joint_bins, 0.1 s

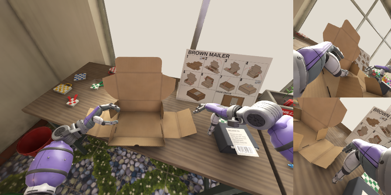R joints 30 63 -19 115 59 -49 21, 461 -263 73, 1 21 -98, 97 24 6, 96, tips 15 -12 123, 21 103 125, 4 106 126, -12 107 121. L joints 29 19 4 81 114 -61 -28, 488 138 89, 1 -98 -19, -94 5 -34, 46, tips 14 -16 125, 21 -77 125, 4 -77 125, -12 -77 122. Torso joints 444. Base. Head -1 45. Camera 159 -1 531, 71 -1 -70, -1 -100 0

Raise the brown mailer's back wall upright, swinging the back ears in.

128 128 128 128 128 128 128 255 128 128 128 128 128 128 128 128 128 128 128 128 128 128 128 128 128 128 128 129 128 128 128 128 128 128 128 128 128 128 128 128 128 128 128 128 128 128
